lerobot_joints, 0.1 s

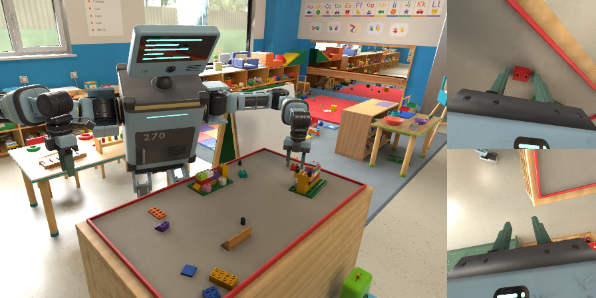R joints 154 72 -106 117 -74 100 -68, 419 -369 168, 1 0 -100, 92 39 0, 42. L joints 117 93 -89 113 89 -88 -21, 383 507 28, 1 0 -100, 66 75 0, 49. Torso joints 368. Base. Camera 1383 -243 598, -85 35 -38, 37 93 2
{"right_j1.pos": 153.8, "right_j2.pos": 72.1, "right_j3.pos": -106.1, "right_j4.pos": 116.7, "right_j5.pos": -73.8, "right_j6.pos": 99.8, "right_j7.pos": -68.2, "right_grip.pos": 39, "left_j1.pos": 116.8, "left_j2.pos": 93.0, "left_j3.pos": -89.3, "left_j4.pos": 113.4, "left_j5.pos": 89.1, "left_j6.pos": -87.5, "left_j7.pos": -21.2, "left_grip.pos": 45, "t1.pos": 367.8, "forward.pos": 0.0, "left.pos": 0.0, "turn_left.pos": 0.0}

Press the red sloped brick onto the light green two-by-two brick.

{"right_j1.pos": 153.8, "right_j2.pos": 72.1, "right_j3.pos": -106.1, "right_j4.pos": 116.7, "right_j5.pos": -73.8, "right_j6.pos": 99.8, "right_j7.pos": -68.2, "right_grip.pos": 39, "left_j1.pos": 116.8, "left_j2.pos": 93.0, "left_j3.pos": -89.3, "left_j4.pos": 113.4, "left_j5.pos": 89.1, "left_j6.pos": -87.5, "left_j7.pos": -21.2, "left_grip.pos": 8, "t1.pos": 367.8, "forward.pos": 0.0, "left.pos": -0.1, "turn_left.pos": 0.0}
